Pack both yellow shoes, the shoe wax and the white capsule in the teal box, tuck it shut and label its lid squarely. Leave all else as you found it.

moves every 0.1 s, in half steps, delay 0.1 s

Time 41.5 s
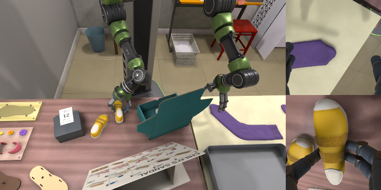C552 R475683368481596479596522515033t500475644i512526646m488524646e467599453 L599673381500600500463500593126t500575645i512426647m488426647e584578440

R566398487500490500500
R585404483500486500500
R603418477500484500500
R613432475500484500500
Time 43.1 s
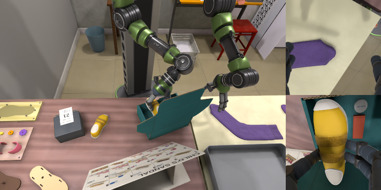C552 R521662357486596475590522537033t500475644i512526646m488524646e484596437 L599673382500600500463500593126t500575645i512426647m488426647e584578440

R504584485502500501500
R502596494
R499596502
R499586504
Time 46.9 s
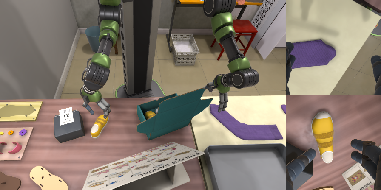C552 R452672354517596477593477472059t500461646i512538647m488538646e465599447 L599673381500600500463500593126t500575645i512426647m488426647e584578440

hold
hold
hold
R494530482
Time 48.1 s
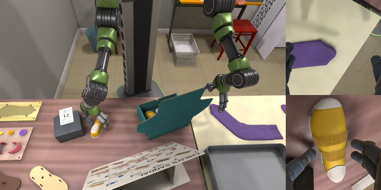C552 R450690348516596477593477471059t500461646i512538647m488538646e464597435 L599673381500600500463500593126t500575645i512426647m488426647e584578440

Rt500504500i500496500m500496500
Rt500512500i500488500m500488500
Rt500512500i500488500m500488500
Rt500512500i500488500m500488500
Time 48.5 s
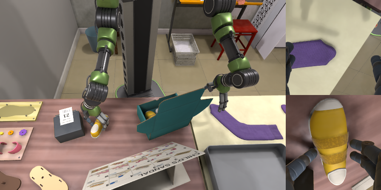C552 R450691348516596477593477471051t500466646i512534647m488534647e464597435 L599673381500600500463500593126t500575645i512426647m488426647e584578440

Rt500501499i500500499m500500499
Rt500506498i500495498m500498499
Rt500513495i500490496m500493497
R499498502t500516495i500488497m500490498
Rt500514496i500488497m500490498
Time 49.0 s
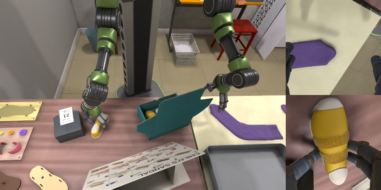C552 R450691348516596477593477471037t500473645i512528646m488527646e464597435 L599673381500600500463500593126t500575645i512426647m488426647e584578440

Rt500515496i500485497m500488498
Rm500488497
Rt500515496m500488497
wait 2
R502462501 Lt500491500i500509500m500509500
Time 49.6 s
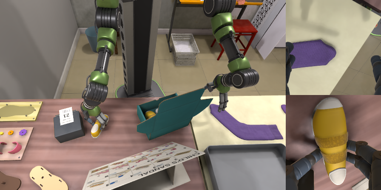C552 R449691348516596477593477471033t500475645i512526646m488524646e464597435 L599673381500600500463500593126t500575645i512426647m488426647e584578440

R506428505500498500500 Lt500488500i500512500m500512500
R532406514500492500500 Lt500489500i500511500m500511500
R562406526500484500500 Lt500489500i500511500m500511500
R594418535500478500500 Lt500489500i500511500m500511500
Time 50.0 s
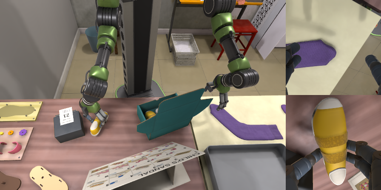C552 R451681349516596477593477472032t500475645i512526646m488524646e465598439 L598673381500600500463500593109t500564646i512438647m488438647e584578440

R614432539500474500500 Lt500489500i500511500m500511500
R628446537500472500500 Lt500489500i500511500m500511500
R634456537501470498500 Lt500489500i500511500m500511500
R638464532501470498500 Lt500489500i500510500m500510500
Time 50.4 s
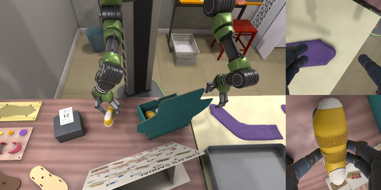C552 R472668355519596480597478488032t500475645i512526646m488524646e467599450 L599673382500600500463500593080t500549646i512452647m488452647e584578440

R639470531501470498500 Li500506500m500506500
R641474528500470497500 Lt500498500i500502500m500502500
R641478528500470497500 Lt500493499i500506499m500506499
R644482525501470498500 Lt500483496i500514498m500514498
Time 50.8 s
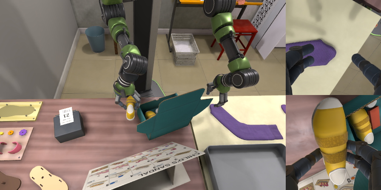C552 R493663360522596483598478503032t500475645i512526646m488524646e468599451 L599673381500600500463500593065t500541646i512459647m488459647e584578440

R645486523501470498500 Lt500501500i500501500m500501500
R645492520501470498500 Lt500506501
R645498518500470497500
R645502515501470498500 Li500497500m500497500
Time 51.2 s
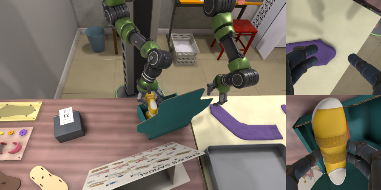C552 R519661364525596488595478521032t500475645i512526646m488524646e473599446 L599673381500600500463500593055t500537645i512464646m488464646e584578440

R637504514500472500500
R596502510500480500500
R547500506
R512498502500498497500
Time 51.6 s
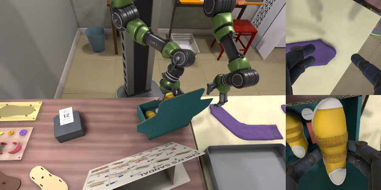C552 R542661367526596492591479536032t500475645i512526646m488524646e483596439 L599673381500600500463500593061t500540646i512461647m488461647e584578440

R499498502
hold
hold
hold
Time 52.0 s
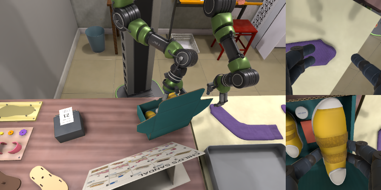C552 R544661367527596492590478537032t500475645i512526646m488524646e483596438 L599673382500600500463500593061t500540646i512461647m488461647e584578440

L500496503
L499496504
hold
hold
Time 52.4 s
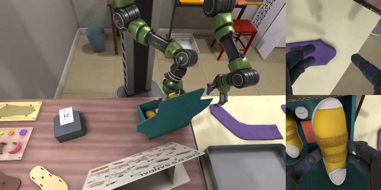C552 R544661367527596492590478537032t500475645i512526646m488524646e483596438 L599673381500600500463500593061t500540646i512461647m488461647e584579440

hold
hold
R504526493i500486496
R507554485
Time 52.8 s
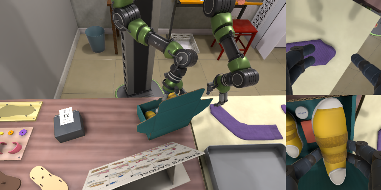C552 R544662366527596492590478537032t500475645i512526646m488524646e484596438 L599673382500600500463500593061t500540646i512461647m488461647e584579440

R507584485
R504596493
R498598499
R497588503
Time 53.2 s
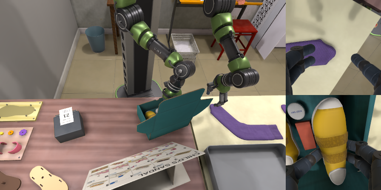C552 R545676364527596493590478537032t500475645i512526646m488524646e487595435 L599673382500600500463500593061t500540646i512461647m488461647e584579440

R497568503
R497550503t500511497i500489497m500492498
R499528502t500504499i500496499m500497499
Rt500499500i500501500m500501500
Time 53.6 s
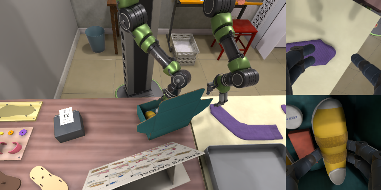C552 R545689364527596492590477537033t500475645i512526646m488524646e491593431 L599673382500600500463500593061t500540646i512461647m488461647e584579441

Rt500498500i500502500m500502500
Rt500497500i500503500m500503500
hold
hold
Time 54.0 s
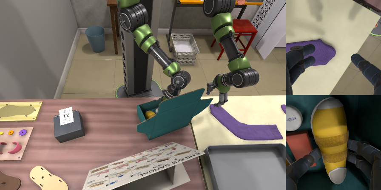C552 R545690364527596492590478537040t500472645i512529647m488527646e491592430 L599673382500600500463500593061t500540646i512461647m488461647e584579440

hold
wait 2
R499468502 L491494508487500497500
R499438502 L483490514474500496500
R499416502 L477486525465500494500
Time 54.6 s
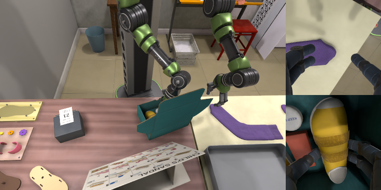C552 R545687364527596492590478537041t500471645i512530647m488528646e490593432 L598673382501600496463504593061t500540646i512461647m488461647e582584448

R497400503501506496500t500491500i500508500m500509500 L459476533460502498500
R496380502505516488500t500489500i500509500m500511500 L429464550459506502500
R495370496507528477500 L398460555459510508500
R491376495511540465500 L377466553463512510500
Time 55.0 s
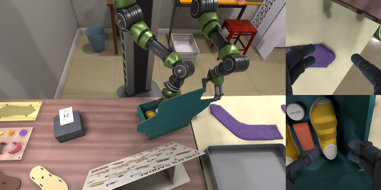C552 R545669364531595492591473531056t500463645i512536647m488536646e484596436 L590668388501596473464525590061t500540646i512461647m488461647e574596473

R490386494514548459500t500498501 L366482541466514513500
R489390491515552455500 L359498527470516514500
R489392491515554455500 L361514513471516515500
R489392491515554455500 L362528499467516514500
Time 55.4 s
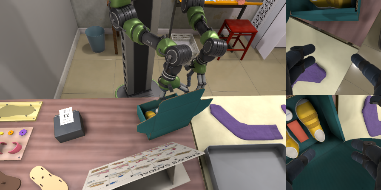C552 R544648363550586487587450503062t500460646i512538647m488539646e478597439 L566665394492589455470541586061t500540646i512461647m488461647e569599491

R491394492516554456500 L367544487463516513500
R493394489516552456500 L372556478458514512500
R495398488519552456500 L397550479465510510500
R496400483519552456500 L439530485476506506500
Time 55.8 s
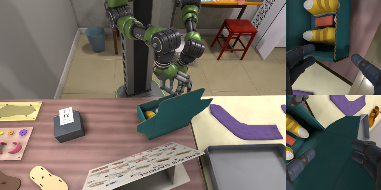C552 R543631361564574477569432475062t500460646i512538647m488539646e475598441 L545672391482578440473555579061t500540646i512461647m488461647e568599495

R497402479519552456500
R498404475522552456500
R500408469526550457500
R503414463531548458500 L500500503
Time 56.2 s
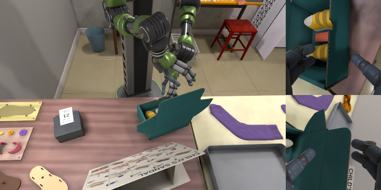C552 R542614357572559462537423448062t500460646i512538647m488539646e473598441 L537675389479571433474562574061t500540646i512461647m488461647e568599495

R506424455534548460500
R507442451538546464500
R512468445543546468500
R516502440544546472500
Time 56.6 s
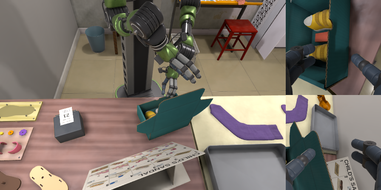C552 R543600349572550452500431428062t500460646i512538647m488539646e474597435 L537675389479571433474562574061t500540646i512461647m488461647e568599495

R520540436549546476500
R524574431551544480500
R519578443544536485500
R513550466
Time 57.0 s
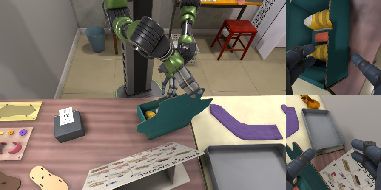C552 R547605337566554448469457415062t500460646i512538647m488539646e476595428 L537675389479571433474562574061t500540646i512461647m488461647e568599495

hold
R500502503501502498500
hold
hold
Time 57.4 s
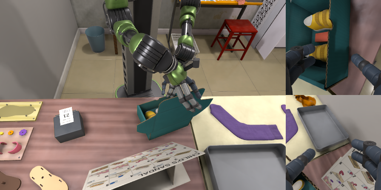C552 R548611333563558449460468414062t500460646i512538647m488539646e477594425 L537675389479571433474562574061t500540646i512461647m488461647e568599495

R493498518496500499500 L500528500
R486498535490500497500 L498552499502500501500
R479496553475500489500 L496554505
R475492563459500484500 L494538513
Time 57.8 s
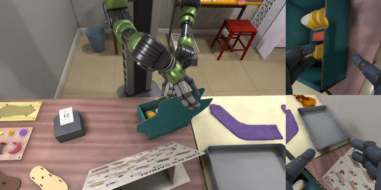C552 R547611336564555446459465416062t500460646i512538647m488539646e474596432 L537681389478571433473561574061t500540646i512461647m488461647e567599492

R474492565443500478500 L496518515
R477496562434500476500t500499499
R481502550433500474500
R484512541438500477500
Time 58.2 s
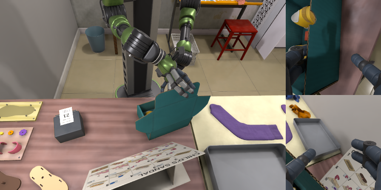C552 R543609346570526433453446430060t500462645i512538647m488539646e467599454 L537684391478571433473561574061t500540646i512461647m488461647e567599493

R482524543450500481500t500497500
R478540547459500486500t500495501
R477556549467502490500t500493501
R479564543472502492500t500491501
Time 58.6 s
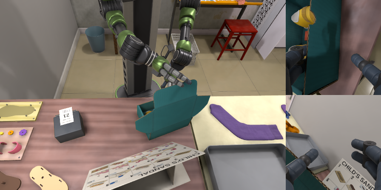C552 R540611354571498430446435447057t500465645i512538647m488539646e462599466 L537684391478571433473561574061t500540646i512461647m488461647e567599492

R483566535477502493500t500492500
R487568528480500496500t500493500
R493572520484500497500t500494500
R498572509 L500500503
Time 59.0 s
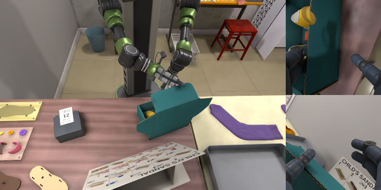C552 R537620359571487430443431455062t500459645i512538647m488539646e461598470 L537684390478571434473561575061t500540646i512461647m488461647e567599492

R504570495502500501500
R509562484512500505500t500498500
R512550473523500509500
R513538469531500513500t500499501
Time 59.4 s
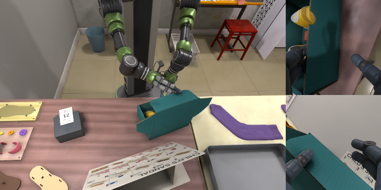C552 R538634359571487431443431455064t500457645i512538647m488539646e463599465 L537684391478571434473561574061t500540646i512461647m488461647e567599492

R510528472532502514500t500499501
R504512483527500515500
R481478516508490525500t500499500
R454444545486478535500t500499500 L502492501
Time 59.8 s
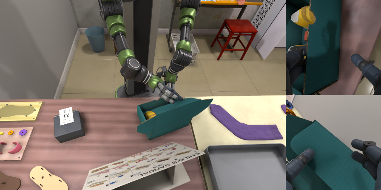C552 R539639354571504430448436444063t500458646i512538647m488539646e464599462 L537685391478571434473561575061t500540646i512461647m488461647e567599492

R421440551468464547500t500501500 L511458499497504497500
R395454534456454552500 L525424498494508492500
R377480506448448555500 L551416504484520473500
R372500484445446556500t500501499 L576430512473534451500
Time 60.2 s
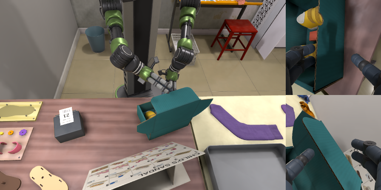C552 R528630361580514442476419447063t500458646i512538647m488539646e464599468 L538679390478571433476563574061t500540646i512461647m488461647e568599495

R374514469442446556500 L592446518466544438500
R383522464439448556500t500501500 L595452515463548432500
R404528458432454555500 L591454504462550431500
R427534454426462553500 L584452487460550430500
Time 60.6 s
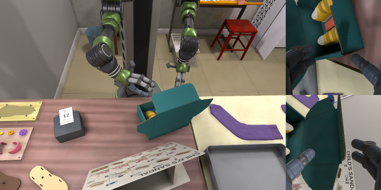C552 R507632357589526463519404477062t500459645i512538647m488539646e466599460 L553667392483565426515576563061t500540646i512461647m488461647e569599506

R450542447420468548500 L575448464460550430500
R467546443417474545500 L569446443460550430500
R478550439414476543500 L565444426460550430500
R485550437413478541500 L561444415460550430500
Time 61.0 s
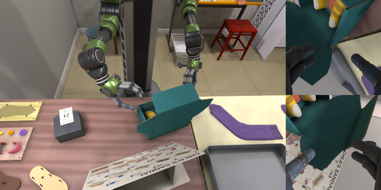C552 R496639348587536467546415527062t500460646i512538647m488539646e466599457 L567658387483553417562572533061t500540646i512461647m488461647e569598512

R495542428413482544500 L559452406460548432500
R505532426417486542500 L556462403462546436500
R508518444440492531500 L540478431475532455500
L520490464487516476500
